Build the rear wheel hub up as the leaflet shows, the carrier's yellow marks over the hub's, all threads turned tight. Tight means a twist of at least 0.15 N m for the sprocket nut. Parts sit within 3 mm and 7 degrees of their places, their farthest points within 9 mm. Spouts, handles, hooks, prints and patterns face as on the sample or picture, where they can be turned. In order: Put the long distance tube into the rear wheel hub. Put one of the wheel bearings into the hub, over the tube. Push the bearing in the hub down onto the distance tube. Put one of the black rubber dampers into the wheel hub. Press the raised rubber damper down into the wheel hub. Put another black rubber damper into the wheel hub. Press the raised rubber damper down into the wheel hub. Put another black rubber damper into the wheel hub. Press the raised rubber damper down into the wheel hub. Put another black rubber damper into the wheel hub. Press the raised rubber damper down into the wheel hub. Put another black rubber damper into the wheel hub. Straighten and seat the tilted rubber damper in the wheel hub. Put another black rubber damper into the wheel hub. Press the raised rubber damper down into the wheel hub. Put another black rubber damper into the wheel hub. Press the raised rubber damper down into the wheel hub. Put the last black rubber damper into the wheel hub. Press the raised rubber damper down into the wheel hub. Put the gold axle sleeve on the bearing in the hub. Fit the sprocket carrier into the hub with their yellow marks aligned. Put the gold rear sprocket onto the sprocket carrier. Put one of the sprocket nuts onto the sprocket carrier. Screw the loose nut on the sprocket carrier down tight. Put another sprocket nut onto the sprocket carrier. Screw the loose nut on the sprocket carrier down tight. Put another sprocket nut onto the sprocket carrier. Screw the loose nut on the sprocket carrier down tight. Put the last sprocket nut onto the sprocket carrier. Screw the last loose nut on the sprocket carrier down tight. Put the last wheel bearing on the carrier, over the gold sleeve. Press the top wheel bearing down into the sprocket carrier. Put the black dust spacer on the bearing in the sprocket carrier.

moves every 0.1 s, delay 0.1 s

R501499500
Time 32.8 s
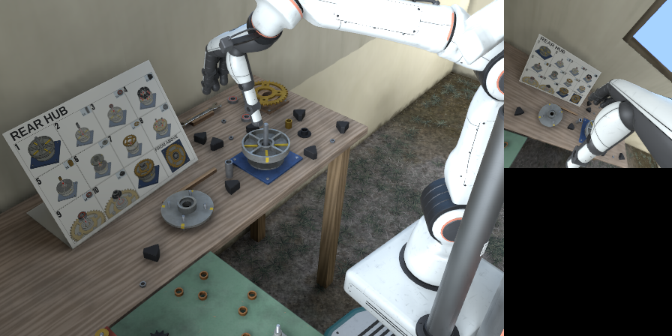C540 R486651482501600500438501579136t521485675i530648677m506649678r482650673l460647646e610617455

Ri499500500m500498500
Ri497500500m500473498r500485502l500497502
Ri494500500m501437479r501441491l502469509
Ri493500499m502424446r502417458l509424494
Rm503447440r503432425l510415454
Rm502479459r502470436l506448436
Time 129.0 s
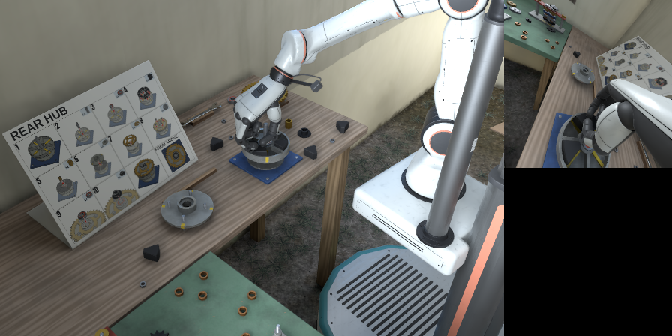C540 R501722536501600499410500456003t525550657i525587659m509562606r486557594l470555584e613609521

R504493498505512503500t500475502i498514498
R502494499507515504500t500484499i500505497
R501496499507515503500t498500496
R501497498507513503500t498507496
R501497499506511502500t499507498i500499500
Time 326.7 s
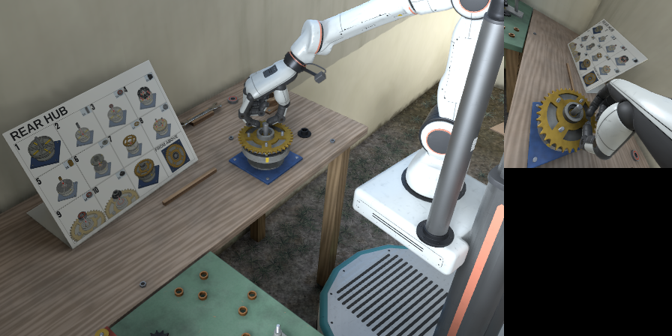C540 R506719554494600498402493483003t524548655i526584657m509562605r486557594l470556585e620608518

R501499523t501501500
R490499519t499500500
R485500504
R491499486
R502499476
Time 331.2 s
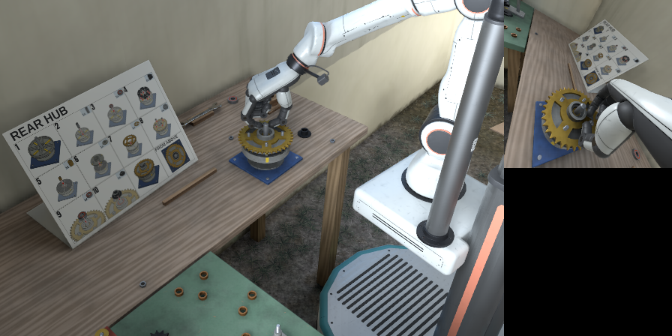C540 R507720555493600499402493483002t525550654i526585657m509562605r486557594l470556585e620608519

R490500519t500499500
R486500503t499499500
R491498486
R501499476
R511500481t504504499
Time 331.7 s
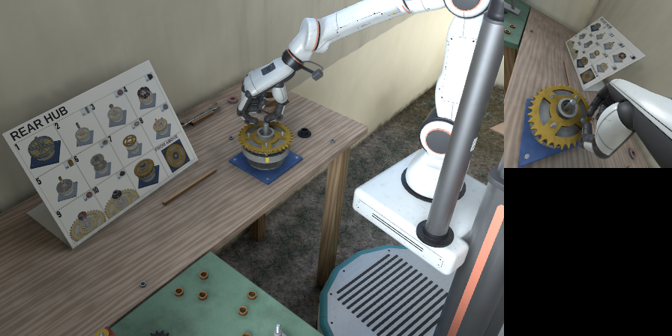C540 R503719558494600498402494483008t519544656i526584657m509562605r486557594l470556585e617608520

R516501494t507507499
R510501514
R501500523t500501500
R491499518t499499500
R486499503
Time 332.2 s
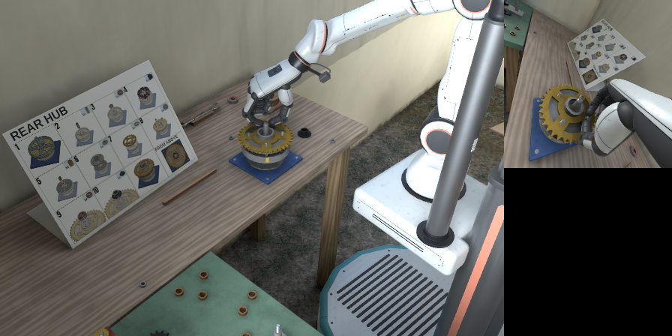C540 R506720560493600498402493483002t525551655i525585657m509562605r486557594l470556585e616608521

R490499486
R501499477
R511500481
R516501494t507506498
R511501513
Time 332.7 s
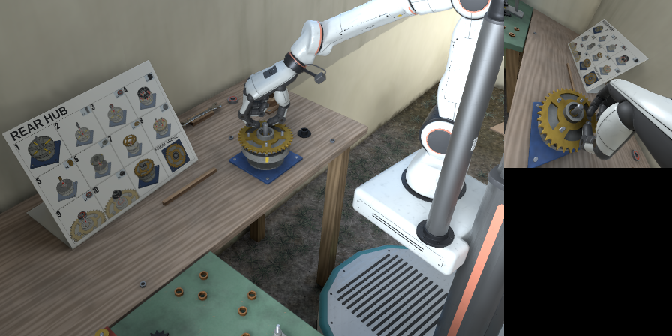C540 R505720554494600498402493483004t524548655i526584657m509562605r486557594l470556585e620608519

R502500524t500501500
R496500520
R496500507
R497499500
Rt500499500
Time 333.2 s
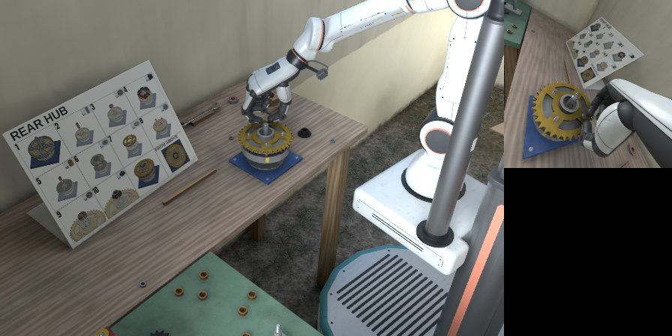C540 R505720561494600498402493483002t525550655i526584657m509562605r486557594l470556585e616608521

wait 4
R501500501
hold
hold
hold
R501499498500493500500
R501499496500486500500
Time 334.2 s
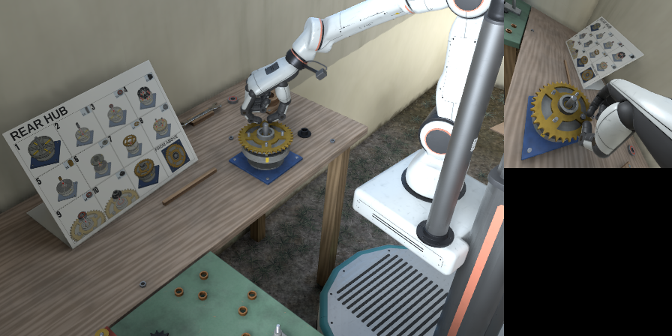C540 R505720561494600498402493482002t525549654i526584657m509562605r486557594l470556585e615608522

R500499496500483500500
R500499496500482499500
R501500496500483499500
R501500495500483500500
R501499495499483500500
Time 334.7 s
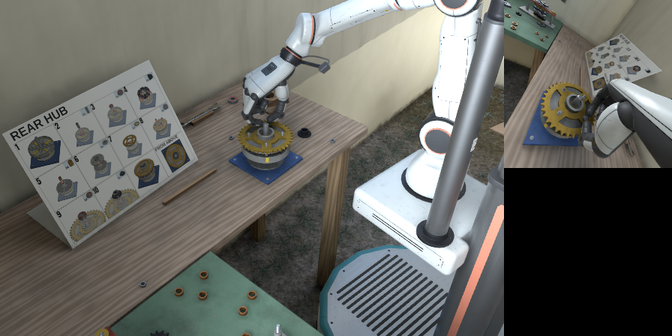C540 R505720558495600497413494452003t525549654i526584657m509562605r486557594l470556585e609609527

R500499496499484499500
R500499498500490499500
hold
hold
Rt500503500i500497500
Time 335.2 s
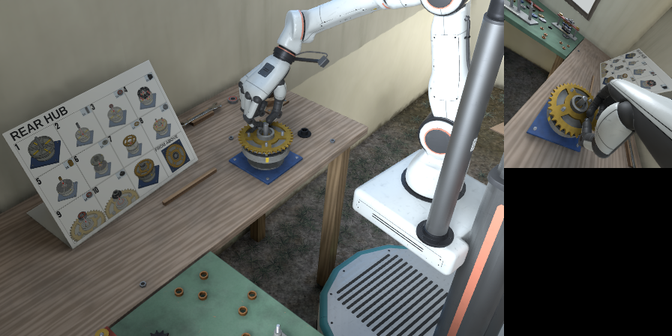C540 R505719557496600496423495436003t525549654i526584657m509562605r486557594l470556585e605610530

Rt500505500i501495500
hold
Rt500499500i501495500
Rt500503498i500496498
Rm500500498r500500498l500500498
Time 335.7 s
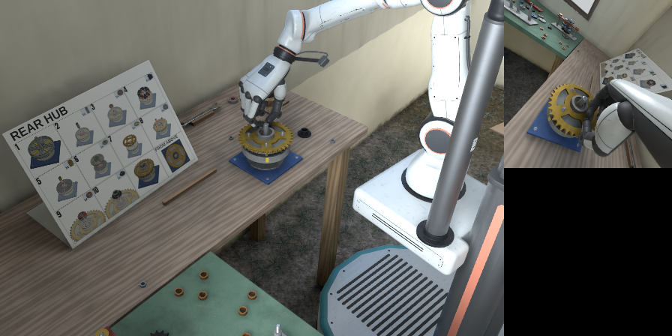C540 R505719557496600496423495437000t525551655i526580657m509562605r486557594l470556585e605610530

Rt500505498m500500497r500500497l500500497
Ri501496498m500500497r500501497
Ri501495498m500500497r500501497l501500498
Rt501506498i501495497
hold
Rt501507498i501493497m500500498r500500498l500501498
hold
Rt501508497i501492496m500500498
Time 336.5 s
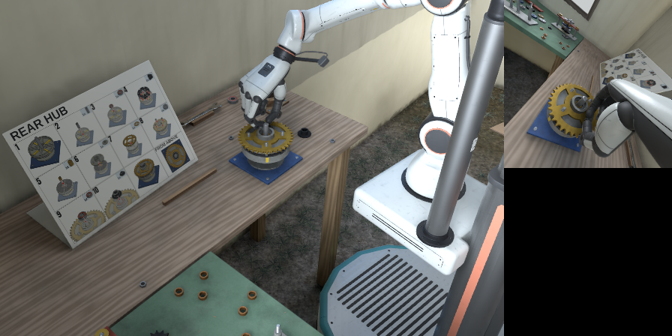C540 R505719557496600496423495437000t524551654i526580657m509562600r486558589l470556581e605610530

hold
Rt502509496i502491495m500500499r500501499l501500499
hold
Rt502510495i502490494m500500499r500501498
hold
Rt501511495i502489493m500500498l500500499
hold
Rt501513495i502488493r499500499l500500499
R501500500500501500500
R501500500500506500500t502514494i503487492m500501499r500501498l500501499
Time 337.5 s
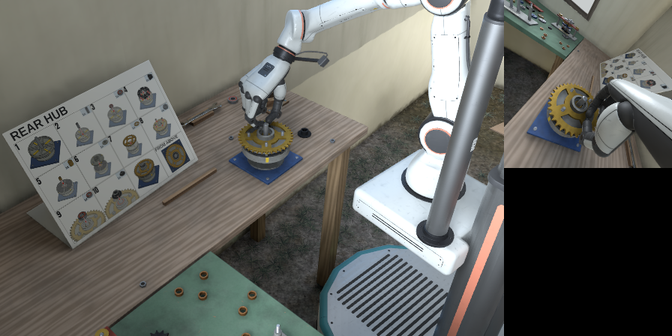C540 R505719557496600496423495437000t524552655i526580657m509562596r486559585l469557577e605610530

R501500500500511500500
R501500500500514500500t502515493i502485491m500501498l501500499
R502500499500514500500
R501500499500514501500
R501500500500513501500t504516492i504483490m500500499r499500499l500501499
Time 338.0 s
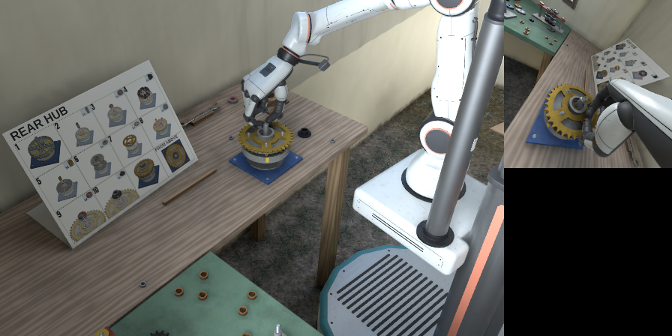C540 R505719557496600497411495454000t523552655i526580657m509563594r486559584l470557576e611609525

R501500500500508501500
R501500499500503500500t504518491i502482489m500500499r500501498
hold
R501500498t504519490i495484489m500500499l501500499
R503502496501500500500t502521489m500500499
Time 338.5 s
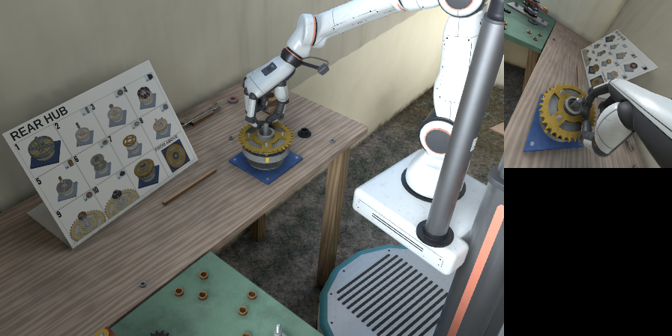C540 R504719558495600496407495465000t526551656i537575656m509563593r486560582l469558575e612609524

R502501498502505501500
R500501502501511500500t508521489i503481488m500500499r499500499l500500499
R500501502500515500500
R500501502500516500500t508522488i504480487m500500499r499501498
R501501502501516501500
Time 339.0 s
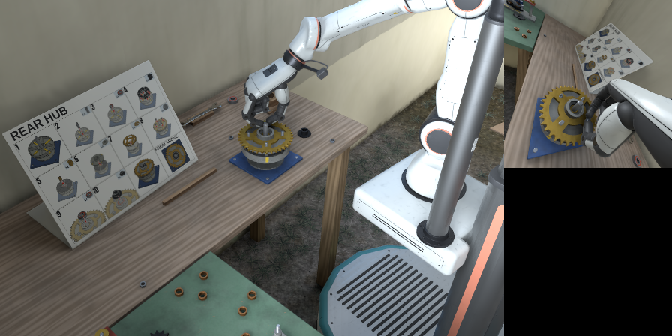C540 R505719556496600498402495480000t521551655i526580657m509563591r485560581l469558574e617608520

R500501502501515501500t509524487i505479486m500501498l500501499
R500501501500510501500
hold
hold
R500500501500500500500
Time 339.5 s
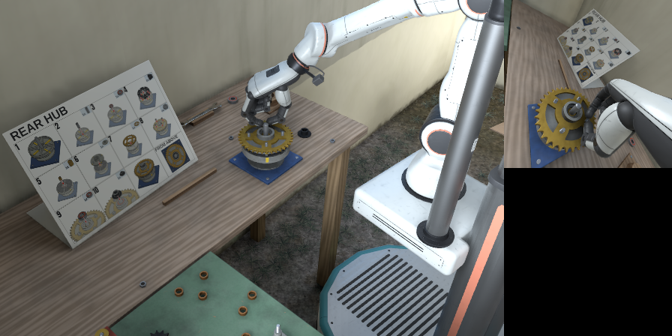C540 R505719556495600499400495497000t520551655i526580657m509564589r485561580l468560573e621608518

hold
hold
hold
R501500500500500500500
hold
Rt511524487r500501499l501500499
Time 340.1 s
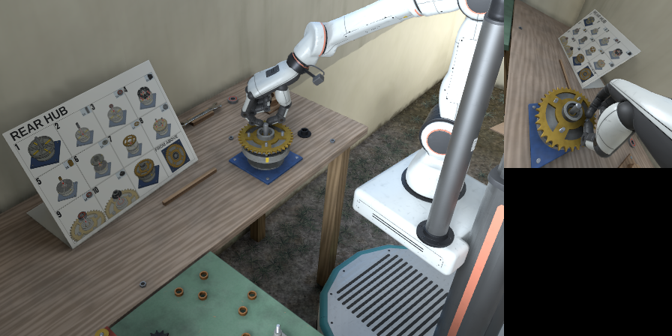C540 R505719556495600499400495495000t520551655i526580657m509564589r485561580l468560573e621608518

hold
R501499500500500500500
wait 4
Rt507514493i503488493r501500500l499500500
Rt500501499i500499499
Rt500499500i500501500
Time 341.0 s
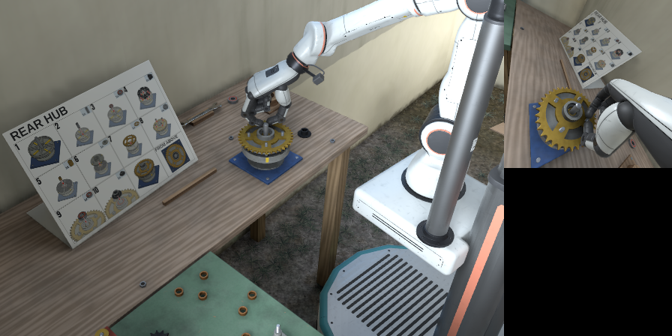C540 R505719557495600499400495494000t521551655i527580658m509564589r486561579l468560572e620608518

Rt500498500i499502500
Rt500497500i499503500r499500500l501500500
Rt501498500i500503500m500499504r499499502l502498503
Rt502500500m500498509r499500505l501499504
Rt503502500m500497511r500498505l501499506
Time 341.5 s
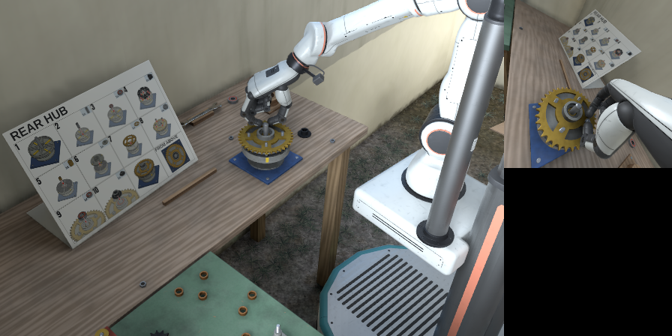C540 R505719556495600499400495495004t521548655i526583657m509563592r486561581l469558574e621608518

Ri500500499m499499510r500497509l501499503
Rm499500507l502497505
Rm500500503r500501505l501498505
Rm500501502r500500503l501499505
hold
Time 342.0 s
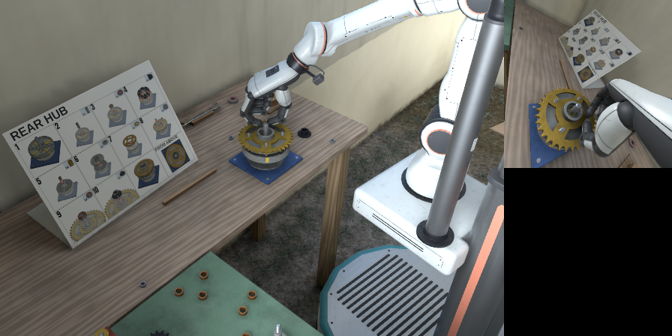C540 R505719556495600499400495495001t524550655i526584657m509561604r486559591l470555582e621608518

R501500503500499500500t501499500
R501501507500497501500r500499501l500500501
R501502511500494501500
R501501511500493501500
R500499508500494501500
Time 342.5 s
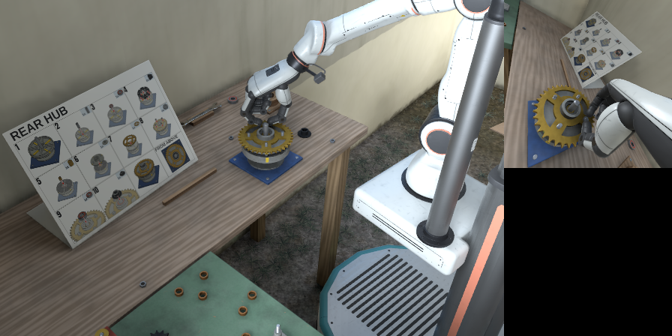C540 R505720560494600499401494489002t525550655i526584657m509562605r486557593l470555584e617608520

R501499504
R501499502500499501500
hold
R501500500500500500500
R501500498500498499500
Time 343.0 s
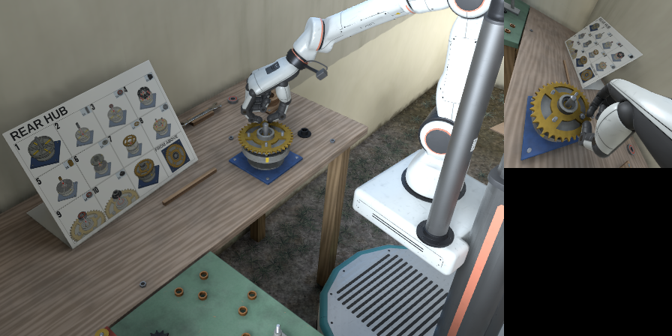C540 R505720561493600498402493484002t525549655i526584657m509562605r486557593l470555584e616608521

R501499494500495499500
R500499491500493499500
R500499490500492499500
R500499492500493499500
hold
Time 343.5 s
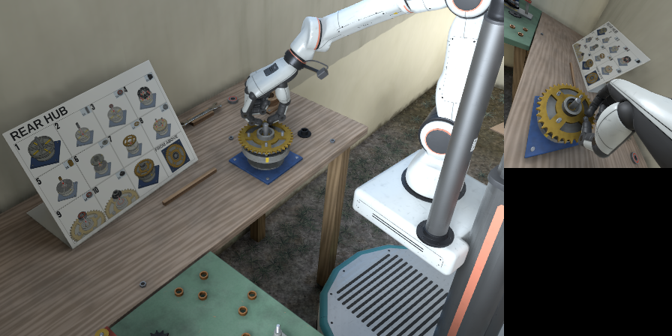C540 R505719557495600498404495474002t525550655i526584657m509562605r486557593l470555584e615608522

hold
hold
Rt500505500i500495500
hold
Rt500500499i501495500
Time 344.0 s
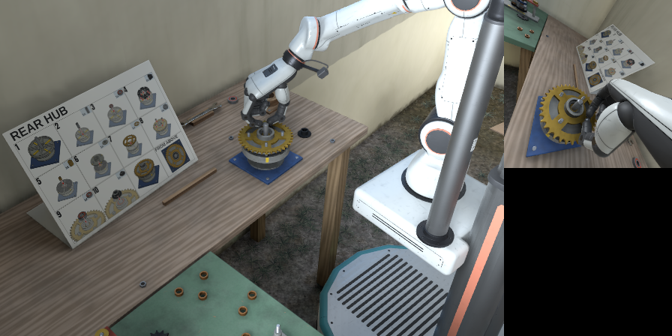C540 R505719557496600498404495472000t525551655i526581657m509562605r486557593l470555584e615608522

Rt500500499i500499500
Rt500504498i500496498m500500499r500500499l501500499
Ri500497498m500500498r500500498l501501498
Ri501496498m500500497r500501497
R501500500t501505498m500500497l500501498
Rt501506498i501495497m500500497r500500498l500500498
Ri501494497r500500498l500500498
Rt501507497m500500498r500500498
Rt501508497i501493496r500501498l500500499
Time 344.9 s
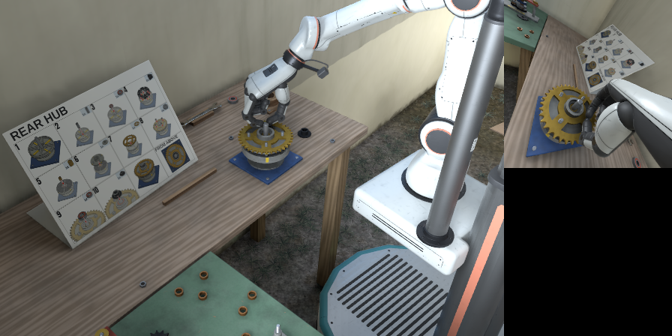C540 R505719557496600498404495472000t524551655i526580657m509562599r486558588l470556580e615608522

hold
Rt501509496i501492495m500500498r500501498l500500499
hold
Rt502510496i502490495l501501499
hold
Rt501511495i502489494m500500499r499500499l501500499
hold
Rt502512494i503488493m500500498r500500498l500500499
hold
Rt502513494i502487492l500501499
R501500499500503500500
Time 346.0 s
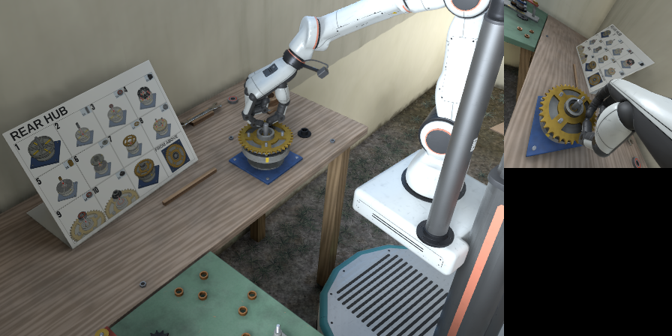C540 R505719557495600498404495472000t525552655i527580657m509562595r486559585l469557577e615608522

R501500499500508500500t501515494i502486492m500500499r500501499l501500499
R501500500500512501500
R501500500500514501500t503516493i503485491m500501499r499501499l501500499
R500500500500514500500
R500500500501514500500t504517492i503483490m500500499r500500499l500501499
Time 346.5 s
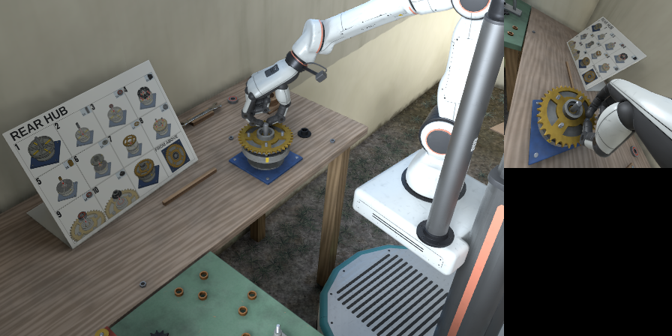C540 R505719557495600498401495490000t523551655i526580657m509563594r486560584l470558576e620608519

R500500501501511500500
R501500500500506500500t505519491i504483489m500500498r500500498l500500499
hold
Rt505520490i503481488r499501499l501500499
hold
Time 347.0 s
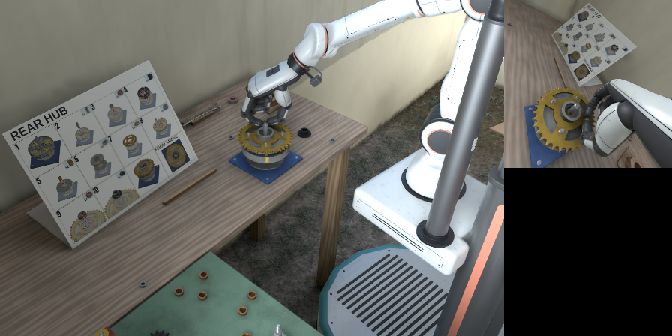C540 R505719557495600499400495503000t523552655i531579657m509563592r486559582l469558575e622608517

R500501500501503500500t506520490i498482488m500501499r500501499
R500501500501509500500
R500500501500514500500t509521489i501480487m500500499l500501499
R501501503500515500500t511523488m500500499r500501499
R501501503501515500500
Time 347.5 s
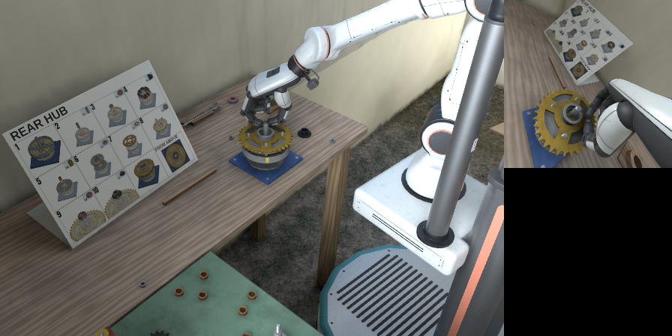C540 R505719556496600499402496517000t519551655i526580657m509564591r486560581l469559574e625608516

R501501503501514500500t511524487i505478486m500500499r500501498l500500499
R501501504500513501500
R501500504500509501500
hold
hold
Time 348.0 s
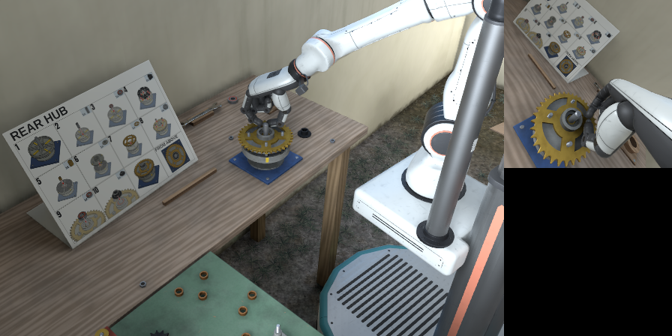C540 R505719556496600501407495537000t519551655i526580657m509563590r486561580l468559573e627608516

Rt512525486m500501499
R501500501500500500500
hold
hold
hold
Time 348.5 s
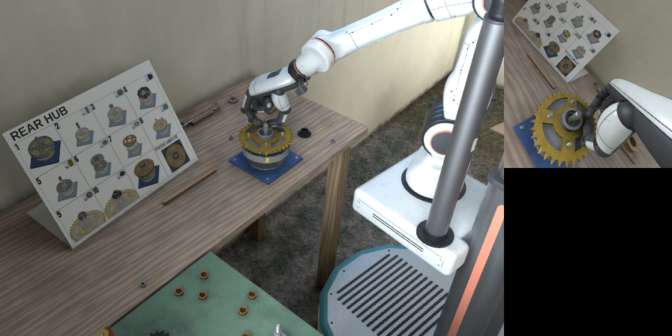C540 R505719556496600501407496536000t520551656i526580657m509564589r486561580l468559573e627608516

R501499501500500500500
hold
Rt512526486i505479486
R501500501
hold
Rt507515493i503488493
Rt500501499i500499499
Rt499499500i500501500
Rt499498500i499502500
Rt499497500i499503500
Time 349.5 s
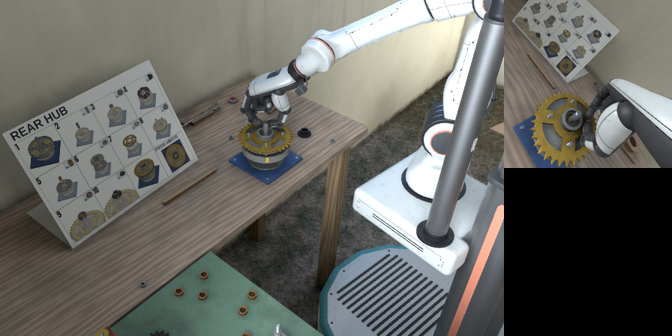C540 R505719556496600501407496536002t521550656i526581657m509564589r486561580l468559573e627608516

Rt501499500i500503500m500499505r500498503l501498503
Rt502501500i500502500m500498510r500496505l501497504
Rt503502499m500497511r500497509l501496505
Rm499499509r500499508l501499507
Ri500499499m500499505r500500506l501500505
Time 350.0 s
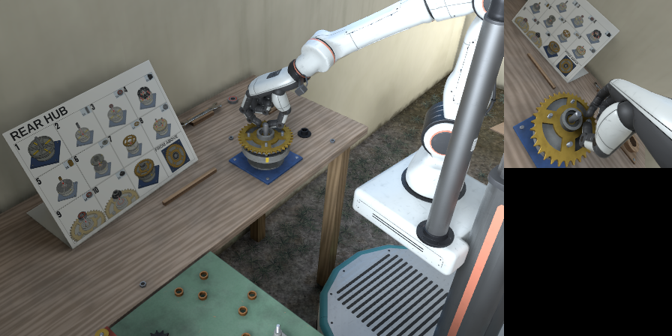C540 R505720556496600501407496536002t523550655i526584657m509561601r486557588l469555579e627608516

Rm500500503l500501504
Rm500501503r500500503l500500503
hold
R498497503500499500500
R494493508500496500500l501500501
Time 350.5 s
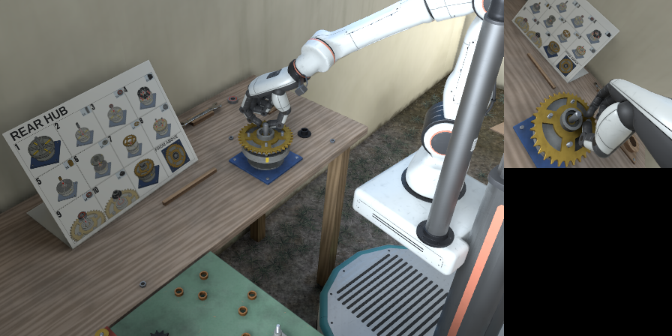C540 R505719556496600501407496536003t524549655i526583656m509562605r486558593l469555584e626608516

R489491513500492500500t500499499i499502500
R484493515500489501500
R481494516500487501500t497507496i500502500
R477494519501486501500t495514494i500501500
R473493522501484502500t493521492
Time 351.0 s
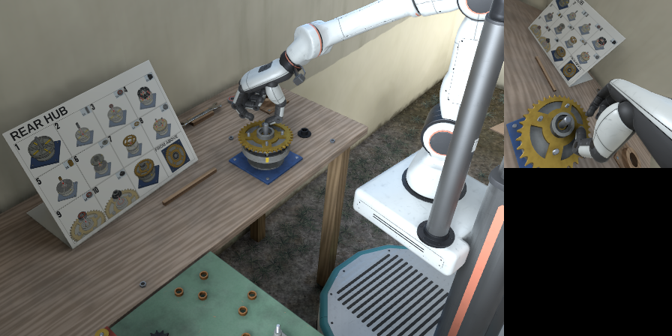C540 R499717561497600499401497516025t534527661i525585657m509562605r486558593l470555585e617608520

R469495525501482502500t492528489
R465497528502481503500t487536486
R463501529503481504500t481544483
R462506530503482505500t473552481
R499501501500502500500t459551480i499509500 B500500500
